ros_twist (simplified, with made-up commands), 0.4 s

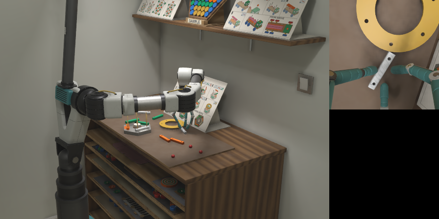R 633 -146 40, 0 0 -100, 92 -40 0, 29, tips 0 -20 200, 18 10 199, -18 11 199. Base. Camera -832 -1754 863, 60 73 -32, 77 -64 0

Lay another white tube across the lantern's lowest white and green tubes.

twist: {linear: {x: 0.000, y: 0.000, z: -0.029}, angular: {x: 0.00, y: 0.00, z: 0.00}}
gripper: {position: 0.015}
thumb: {thumb_x: 0.000, thumb_y: 0.015, thumb_z: 0.000}
index: {index_x: -0.015, index_y: -0.008, index_z: 0.000}
middle: {middle_x: 0.014, middle_y: -0.008, middle_z: 0.000}
cmd_vel: {linear: {x: 0.000, y: 0.000}, angular: {z: 0.000}}
